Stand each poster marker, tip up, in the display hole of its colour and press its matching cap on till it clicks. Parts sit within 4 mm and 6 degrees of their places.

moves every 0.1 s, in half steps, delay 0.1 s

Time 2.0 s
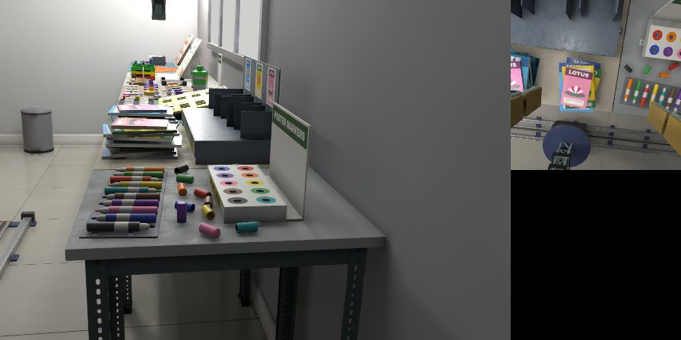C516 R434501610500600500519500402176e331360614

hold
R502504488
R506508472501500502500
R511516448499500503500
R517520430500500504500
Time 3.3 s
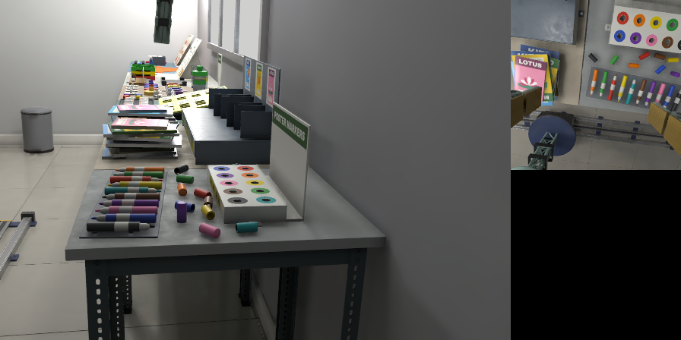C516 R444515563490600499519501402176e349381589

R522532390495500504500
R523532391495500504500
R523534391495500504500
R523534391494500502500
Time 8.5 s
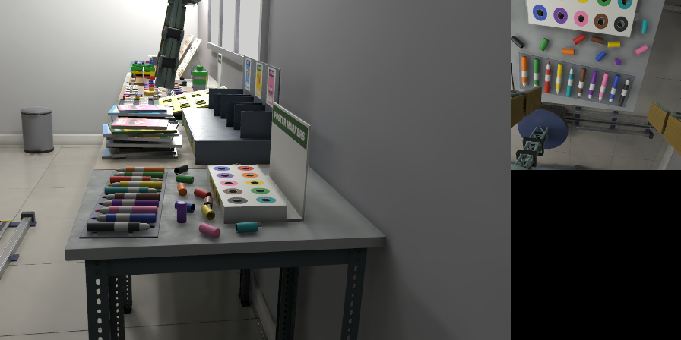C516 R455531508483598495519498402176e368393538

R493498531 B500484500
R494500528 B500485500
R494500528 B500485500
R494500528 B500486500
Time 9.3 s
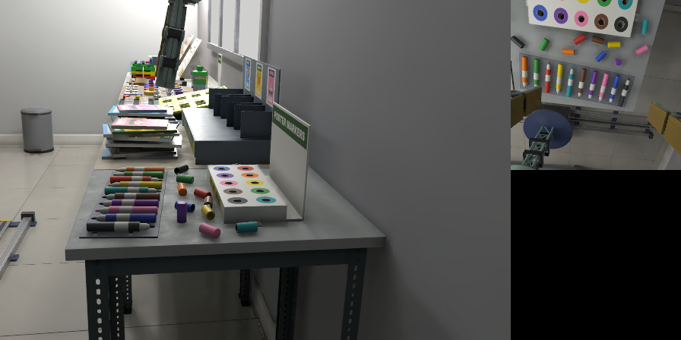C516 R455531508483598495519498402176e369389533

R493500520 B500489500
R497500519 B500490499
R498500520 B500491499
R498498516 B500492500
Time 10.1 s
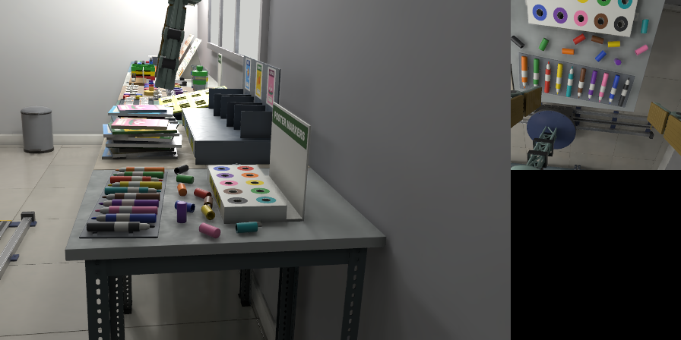C516 R455531507483598495519498402176e370387530

R498500505 B500497500
R500500504 B500498500
hold
R500500500
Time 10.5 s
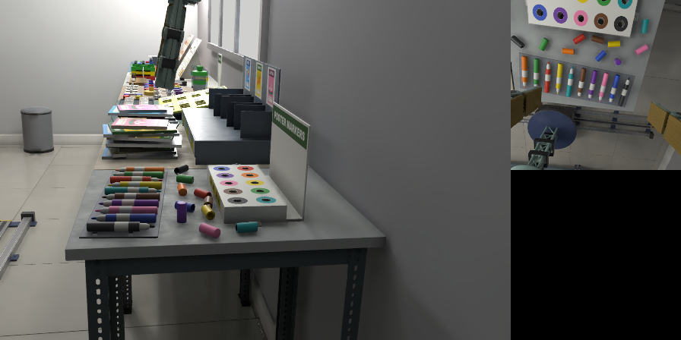C516 R455531507483598495519498402176e370387529

hold
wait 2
R493516514500500506460
R486534530499502513460
R479558548498502520460
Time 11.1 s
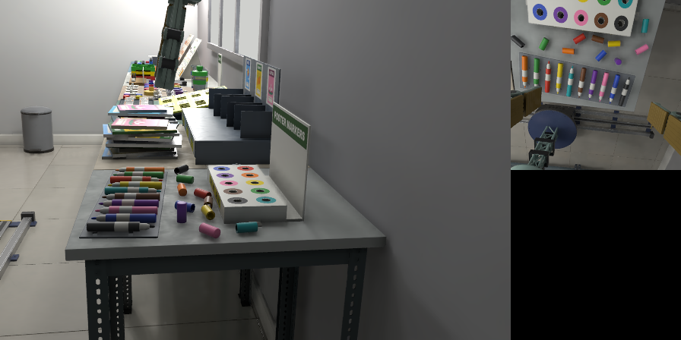C516 R454533509480598495519499402176e372390530

R471570562497502525460
R466578570496502528460
R465584573496504532460
R463584574494504533460
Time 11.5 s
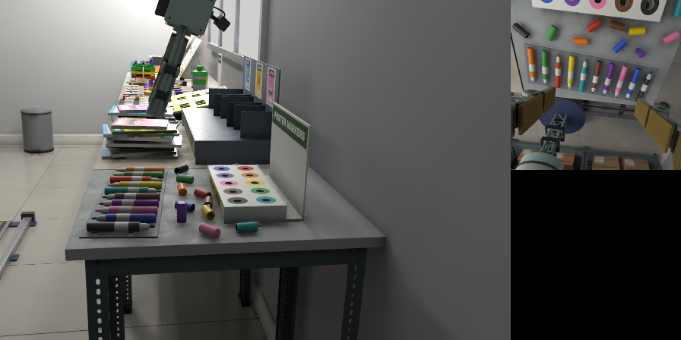C516 R448547522463593494517500401126e383405538

R465586573497504534460
R463584572496504532460
R466586568498504531460
R470584562496502528460
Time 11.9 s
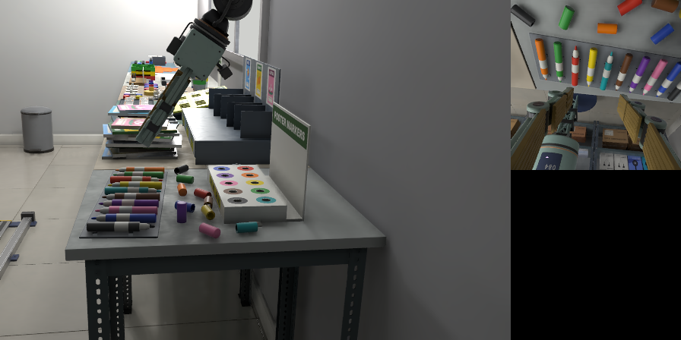C516 R441565537443582491514500401068e395429548

R476576553498502522471
R483560537499504518500
R488544522500504511500
R495524509
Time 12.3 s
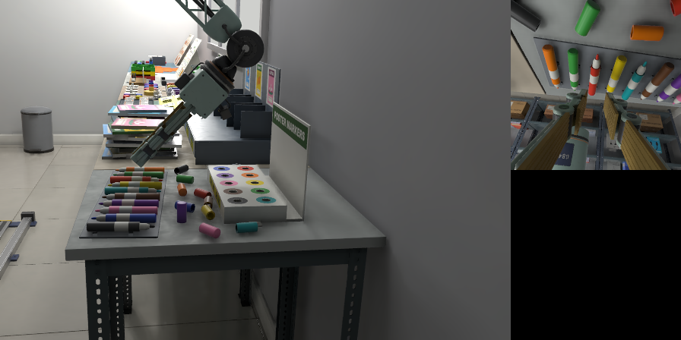C516 R436579547431572491513499401032e401448554

hold
R502500499500500500500
hold
hold
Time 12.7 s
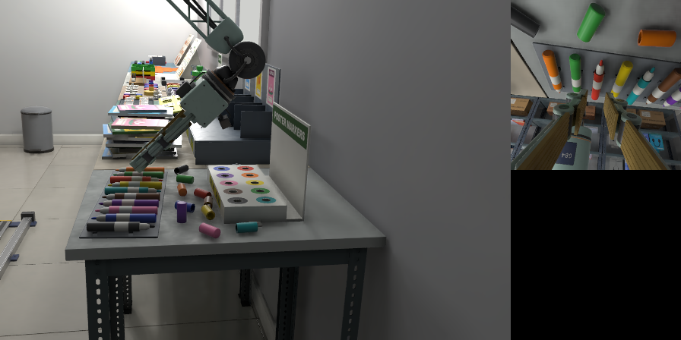C516 R436581548430571491512500401032e401450554

R500512500
R500528500
R500536500
R500530500
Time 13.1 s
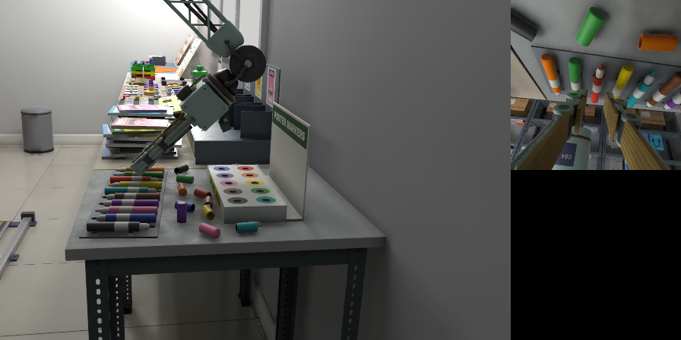C516 R436585548430570491512500401032e402454554

R500520500
R500512500
hold
hold
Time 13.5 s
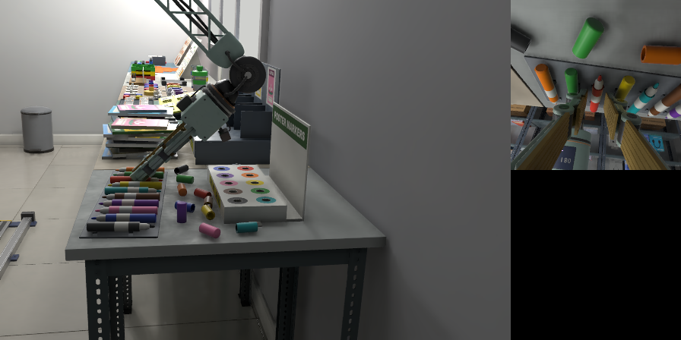C516 R436589548430570491512500401032e403456554

R500498500502500499468
hold
hold
hold
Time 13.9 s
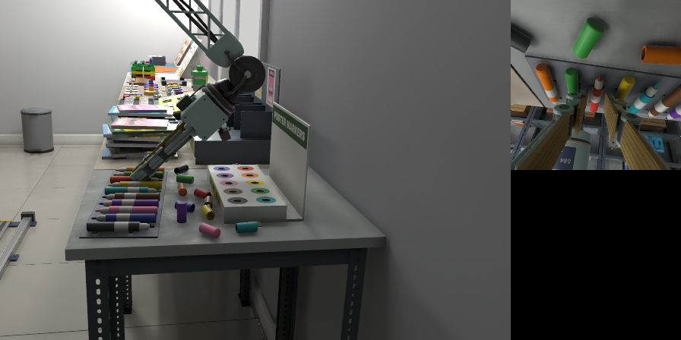C516 R436589548430571491512500401020e402455554

hold
hold
R502490499500500494500
R504472500501502487500
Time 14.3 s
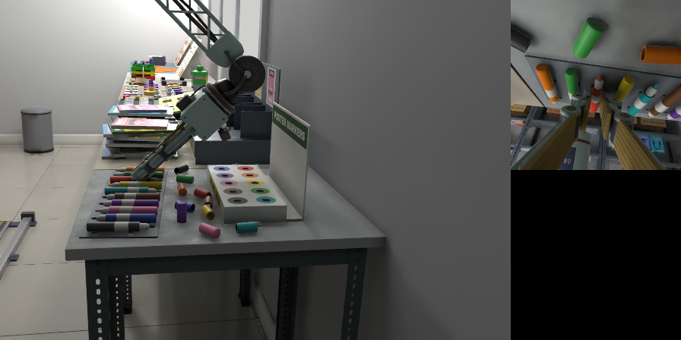C516 R436589548430571491512500401016e402454554

R512448502503504477500
R523432503504506468500
R530424505504506464500
R537428506504506462500
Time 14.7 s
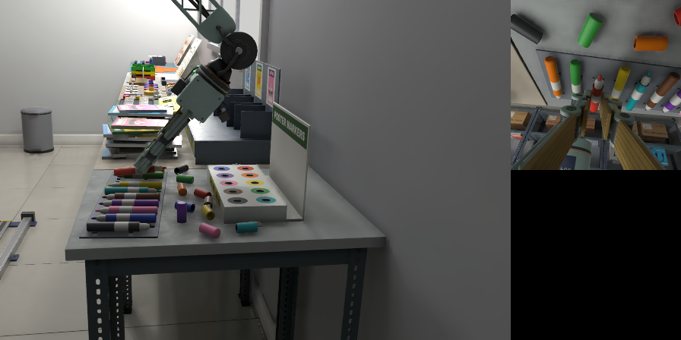C516 R439578548443582494510500400016e395429552

R542436507505506459500
R549448508505504459500
R551458509505504459500
R556470509505506459500
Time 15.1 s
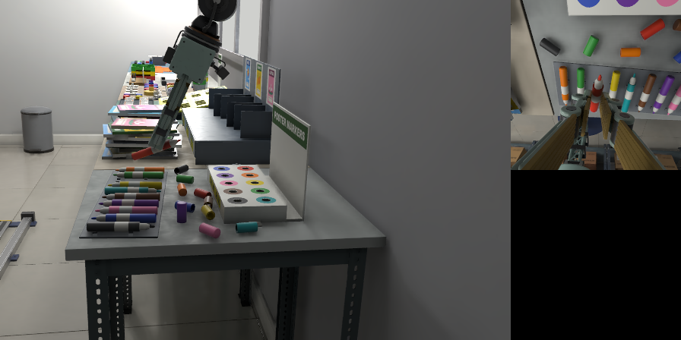C516 R448566549468595498506501400016e384406551

R556478509505506459500
R557484513504504457500
R558492515504504457500
R559498517504504457500
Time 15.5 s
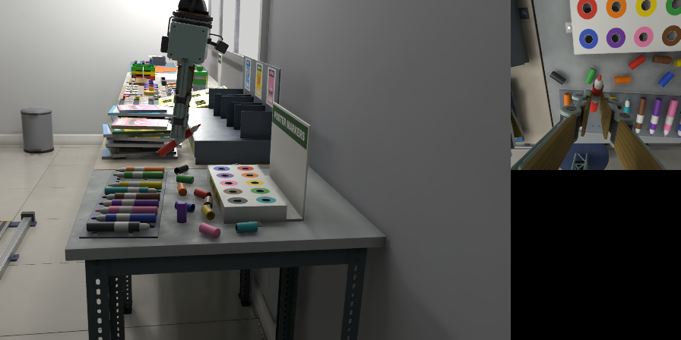C516 R460562552496600502503502400016e377395551

R561502516504506457500
R559506517502506458500
R558506519502506458500
R554510521502504458500
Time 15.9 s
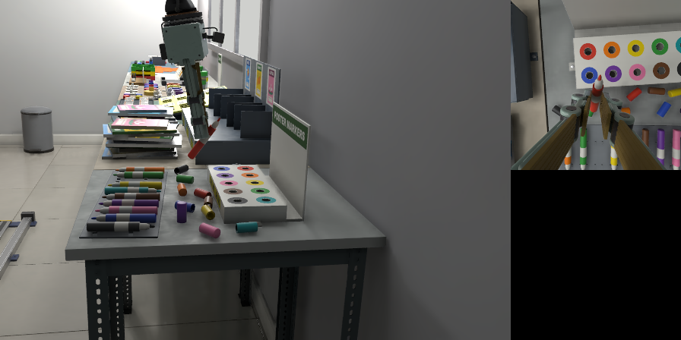C516 R472562555524597503500503400016e374390552

R552512522500506459500
R549514519496508458500
R548516521494510459500
R544518523494510459500
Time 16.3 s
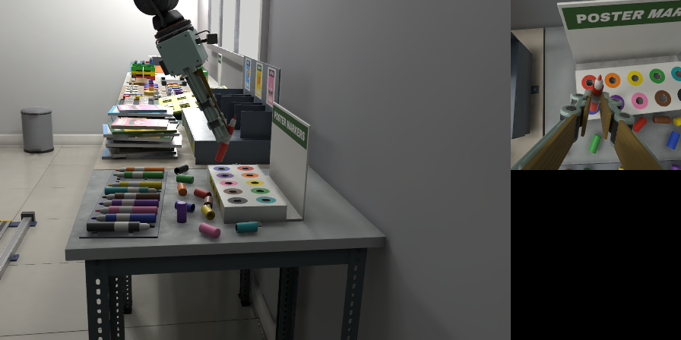C516 R483564559551586501496503400016e376393557

R538518519494510464500
R529518518494508470500
R521516515494506481500
R512512508
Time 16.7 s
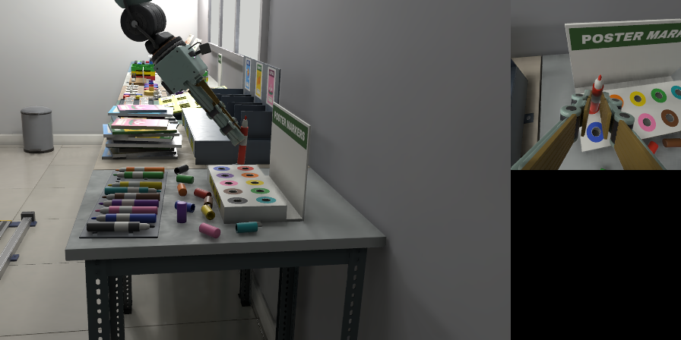C516 R490567563569573494490501400016e380400564

hold
R501502502500500500500
hold
hold
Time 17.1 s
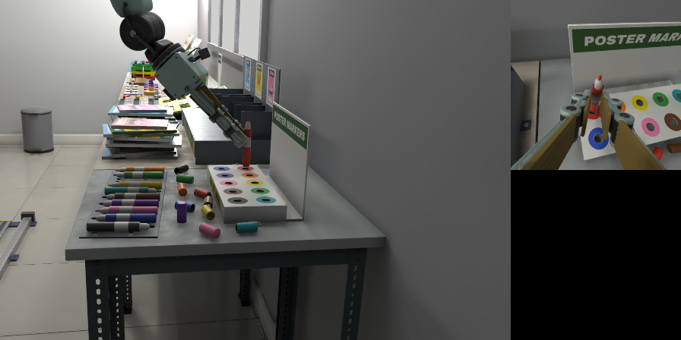C516 R491568564570571492489500401016e381401565

hold
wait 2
R498504501
R498508501
R498512501
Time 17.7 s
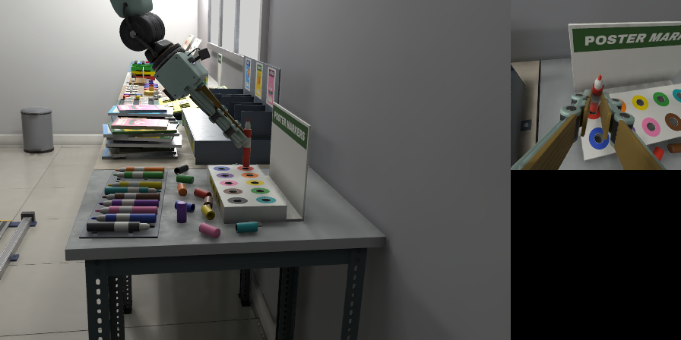C516 R491568564570571492489500401016e381402565

R500512500
R500512500
R500512500
R500510500
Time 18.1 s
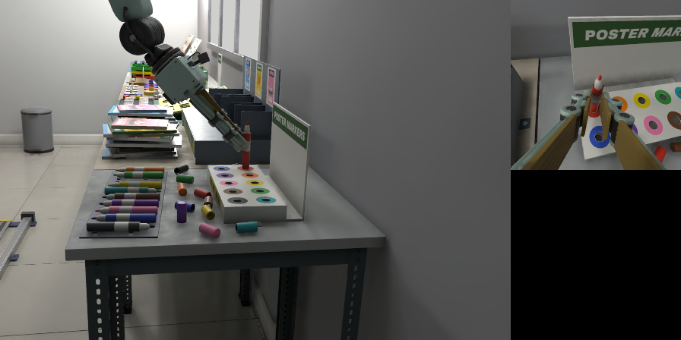C516 R491571564570571492489500401016e382404565

R500510500
R500512500
R500512500
R500512500
